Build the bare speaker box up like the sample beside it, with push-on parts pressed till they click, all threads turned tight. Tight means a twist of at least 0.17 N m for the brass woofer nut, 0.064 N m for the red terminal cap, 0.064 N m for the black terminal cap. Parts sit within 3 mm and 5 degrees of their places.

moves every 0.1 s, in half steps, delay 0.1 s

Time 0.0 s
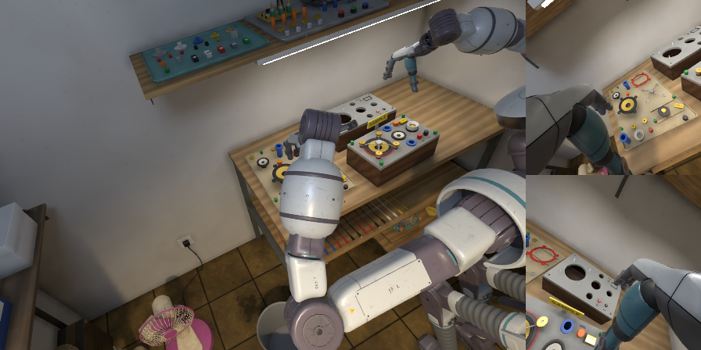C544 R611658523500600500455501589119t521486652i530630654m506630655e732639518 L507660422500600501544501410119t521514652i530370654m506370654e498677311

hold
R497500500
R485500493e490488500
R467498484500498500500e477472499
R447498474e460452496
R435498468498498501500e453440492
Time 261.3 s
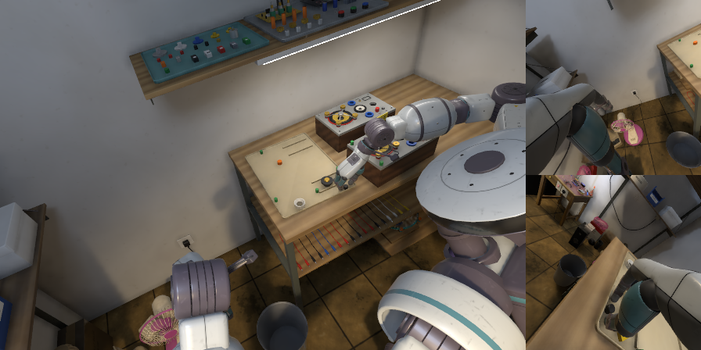C544 R548728458491598518411500455014t521534653i523582655m509555593e687665473 L440661326500600501569501427119t521514652i530370654m506370654e464677216

Rt501501500i500498500
Rt500505500i500495500
hold
Ri500495500
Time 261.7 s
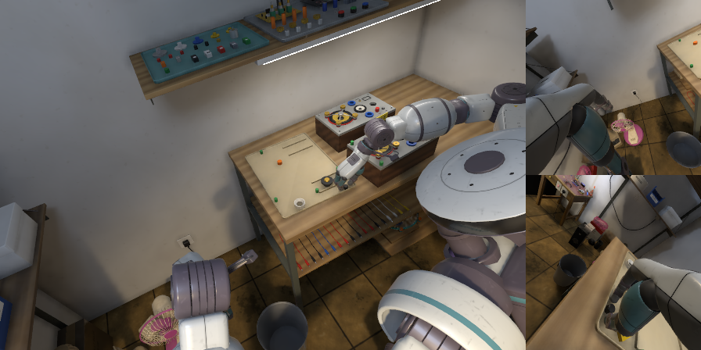C544 R548728458491598518411500455010t521537653i523579655m509555593e687665473 L440660326500600501569501427119t521514652i530370654m506370654e464677216

Rt500503500i500495500
Rt500503500i500495500
Rt500504500i501495500
Rt500502499i500497499m500500499
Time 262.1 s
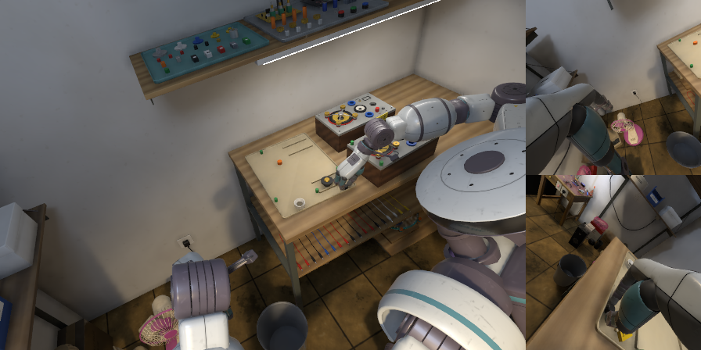C544 R548728458491598518411500455005t521539653i524575655m509555593e687665473 L440660326500600501569501427119t521514652i530370654m506370654e464677216

Rt501505498i501494498m500499496
R500502500t501506498
R500500500t501508498i501493498m500500496
R500494500m500500496
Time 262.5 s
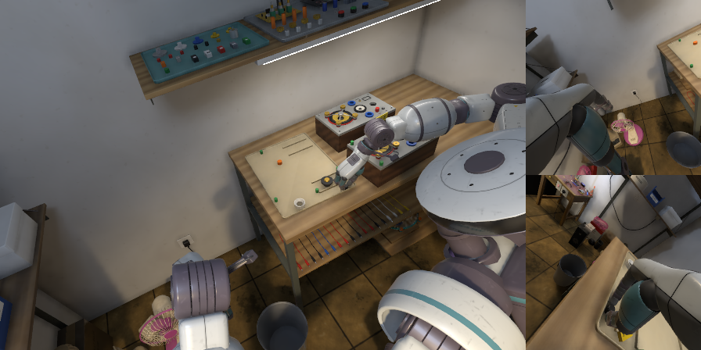C544 R548728458491598518411500455004t521540653i524574655m509554590e687665473 L440660326500600501569501427119t521514652i530370654m506370654e464677216

R500488500m500500496
R500482500m500500496
R500478500
R500472500m500500496
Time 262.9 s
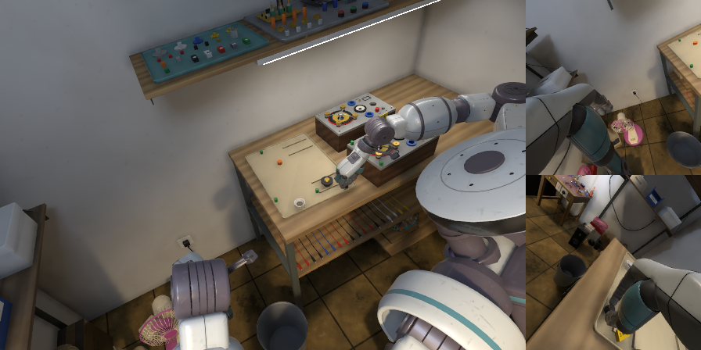C544 R548726458491598518411500455003t521540653i524574655m509554585e687665473 L440660326500600501569501427119t521514652i530370654m506370654e464677216

R500470500
R500480500m500500496
hold
hold
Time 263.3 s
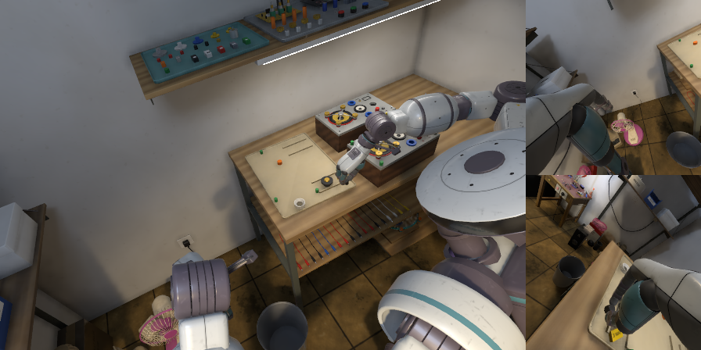C544 R548721458491598518411500455004t521540653i524574655m509554581e687664473 L440660325500600501569501427119t521514652i530370654m506370654e464677216

Rm500501498
R500496500
R501474502
R503446505500504500500
R510420515500508500500
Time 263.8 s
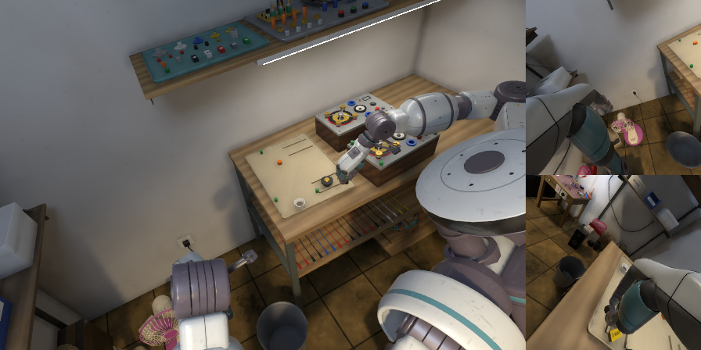C544 R548719458491598518411500455004t521540653i524574655m509555578e687663473 L440660326500600501569501427119t521514652i530370654m506370654e464677216

R517406527500514500500
R527406542500520500500e527478486
R535414556500526500500e532480482
R543424567500532500500e533488477
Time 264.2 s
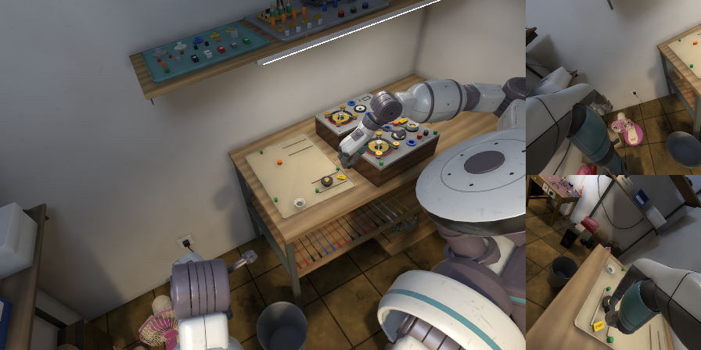C544 R551701463493598519407500464004t521540653i524574655m509555578e691660471 L440660325500600501569501427119t521514652i530370654m506370654e464677216

R548436574500536500500e534496478
R549448578500538500500e534500478
R550456580502538499500t502507498e528498480
R550466580502538499500
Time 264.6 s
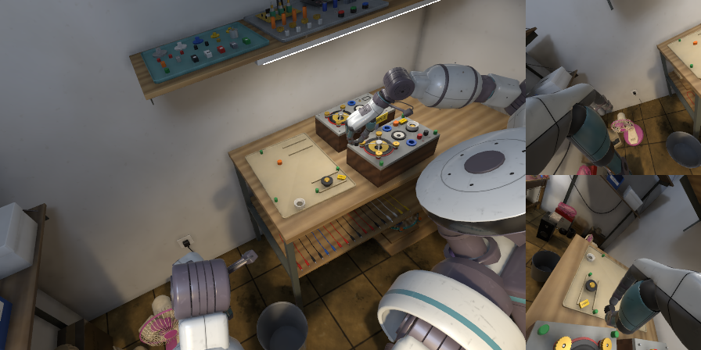C544 R561686479497598520401499489004t521540653i524574655m509555578e698658466 L440660326500600501569501427119t521514652i530370654m506370654e464677216

R550472580502540499500
R550480580500540500500
R550484580502538499500
R550490580502538499500
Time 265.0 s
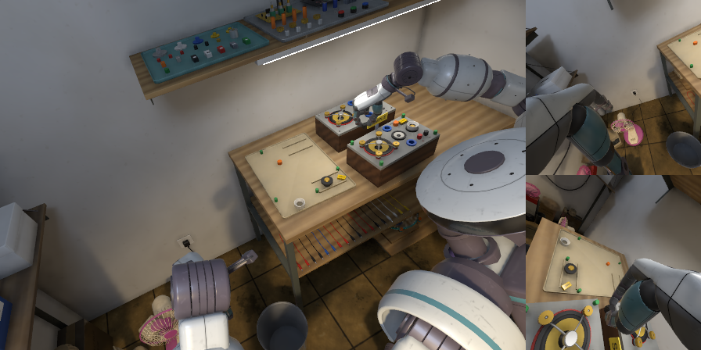C544 R572680496503598519402499517004t521540653i524574655m509555578e703659463 L440660325500600501569501427119t521514652i530370654m506370654e464677216

R550492580502538499500
R550498580502538499500
R550502580502540499500
R548504581502540499500
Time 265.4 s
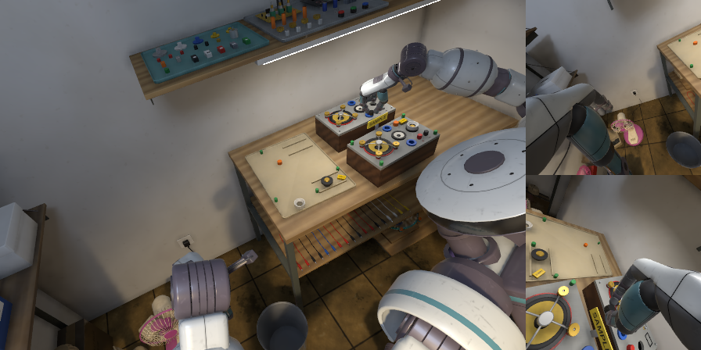C544 R583678513508598517410500544004t521540653i524574655m509555578e706660461 L440660326500600501569501427119t521514652i530370654m506370654e464677216

R548508581502538499500
R548514581502538499500
R551518582502538499500
R551524582502538499500
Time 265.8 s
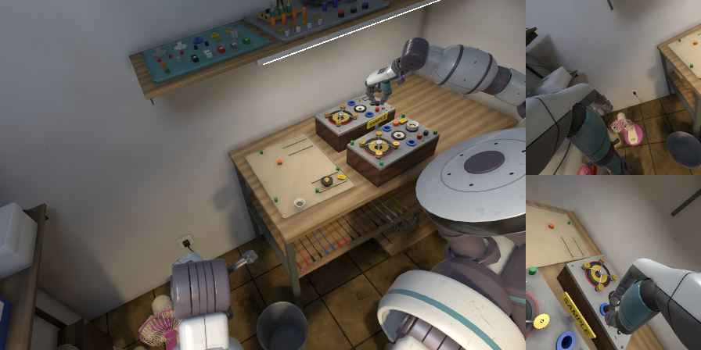C544 R594679530513598514426500568004t522540653i524574655m509555578e706661461 L440660326500600501569501427119t521514652i530370654m506370654e464677216

R548532581502538499500e495496503 Le498500501
R546546578502536499500
R542556569503532498500
R527560545503522498500
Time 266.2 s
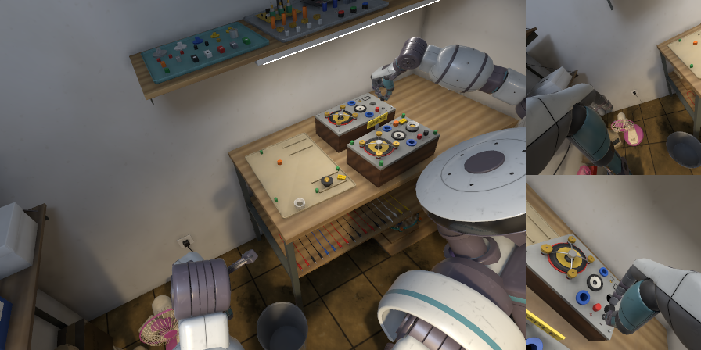C544 R605686547516598509448501585004t522540653i524574655m509555578e705660462 L440660326499600501569501427119t521514652i530370654m506370654e464678217

R510552520
R501532504502502499500
hold
hold
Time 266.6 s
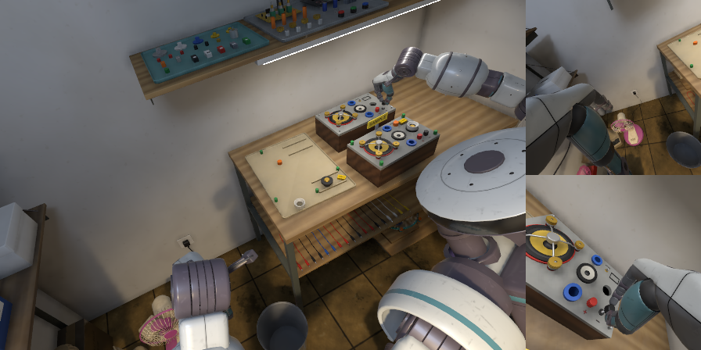C544 R609696553518598508457501590004t522540653i524574655m509555578e705662462 L440660326500600501569501427119t521514652i530370654m506370654e464678217

R500502500
hold
hold
hold
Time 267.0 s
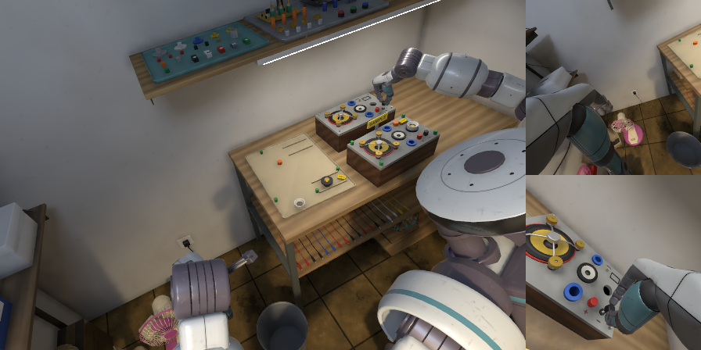C544 R608696553518598508456500590004t522540653i524574655m509555578e705662462 L440660326500600501569501427119t521514652i530370654m506370654e464678217

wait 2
R500506500t502509498i501492497
R500510500501500502500i501491497
R501512502
R501510502
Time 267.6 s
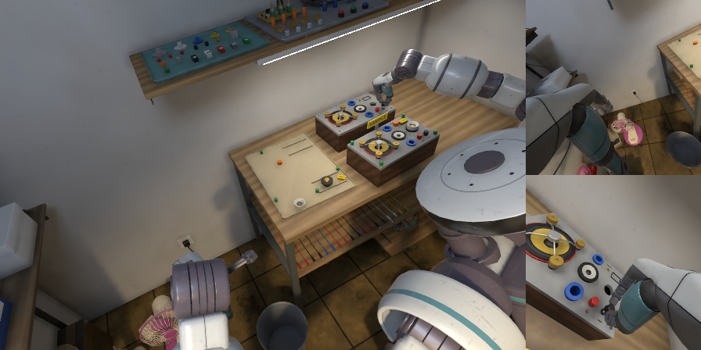C544 R608698553518598509456500590004t522540653i524573654m509555578e705662461 L440660326500600501569501427119t521514652i530370654m506370654e464678216

R500510500
R499510498
R500510500
R500508500
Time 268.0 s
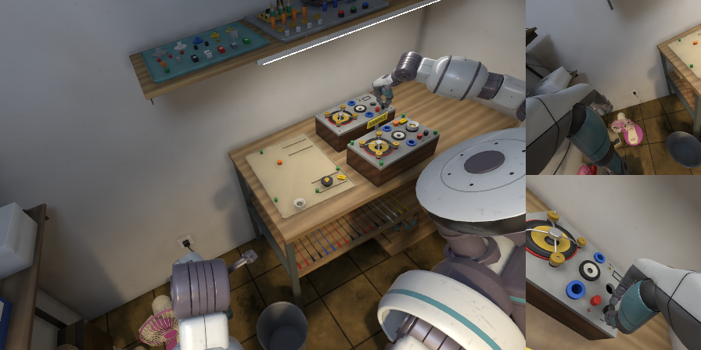C544 R609700553517598509456500590004t522540653i524573655m509555578e706663461 L440660326500600501569501427119t521514652i530370654m506370654e464678217

R500506500
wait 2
Rt501505499i501496499
Rt501500500i500499500
Rt500499500i500501500
Rt500499500
Rt500499500i500501500
Rt500499500i500501500
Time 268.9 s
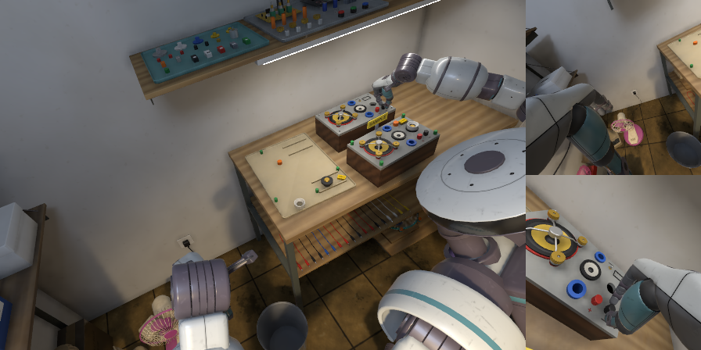C544 R609701553517598509456500590006t521539653i524575655m509555578e706663461 L440660325500600501569501427119t521514652i530370654m506370654e464678216

Rt500496500i499503500
hold
Rt500498500i499503500m500500502
Ri500502500
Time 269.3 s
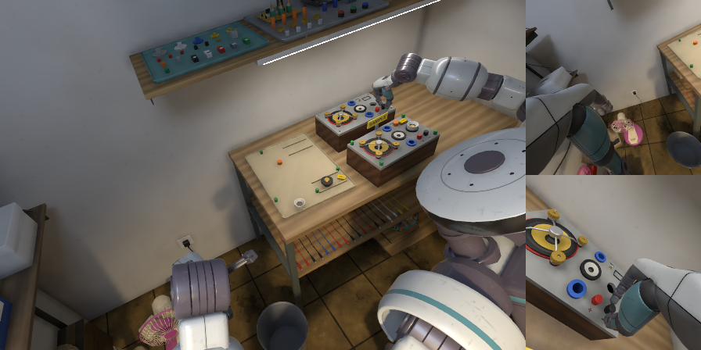C544 R609701553517598509456500590011t521535653i523578655m509555578e706663461 L440660326500600501569501427119t521514652i530370654m506370654e464678217

R510502497i500502500m500499509
R528508495500500497500m500499506
R528508505m500499510
R506504525
